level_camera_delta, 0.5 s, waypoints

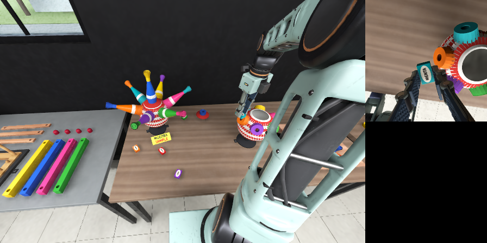R 273 409 469, -1 100 1, 87 0 48, 26. Base. Camera 661, 0 71 70, 100 0 0

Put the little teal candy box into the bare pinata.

R607482530500500499498 B500500500
